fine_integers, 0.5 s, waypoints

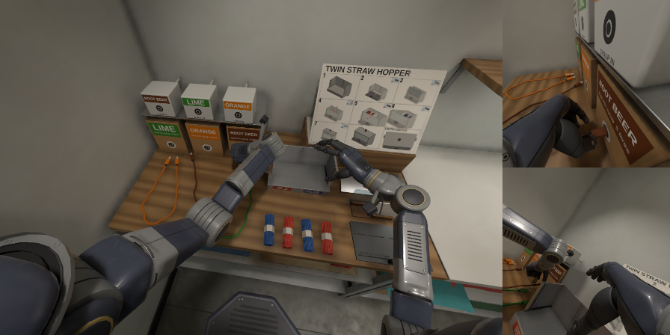R 545 -165 204, 48 58 -67, 53 42 74, 96, tips 15 -12 123, 21 106 124, 4 106 125, -13 107 122, -28 104 102. L 669 128 80, 53 5 -84, 9 -100 0, 15, tips 15 -26 124, 15 -68 125, 7 -44 74, -10 -40 66, -21 -39 59. Base. Camera 110 9 675, 63 9 -77, 14 -99 0
54456,-16488,20423,10809,24521,11555,9600,1495,-1206,12306,2110,10567,12423,396,10634,12532,-1253,10671,12162,-2814,10437,10222,66924,12816,7981,-29907,-1420,-8715,1460,1523,-2620,12445,1514,-6801,12518,657,-4359,7448,-980,-4035,6602,-2145,-3896,5950,0,0,0

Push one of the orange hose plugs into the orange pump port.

54422,-16444,20449,10808,24520,11541,9600,1492,-1200,12307,2113,10562,12425,393,10631,12533,-1256,10666,12164,-2816,10434,10224,62962,21550,10853,-29547,-2301,-8887,1481,1578,-2620,12468,1504,-6790,12537,652,-4372,7473,-986,-4032,6581,-2085,-3920,5890,19,-2,-5
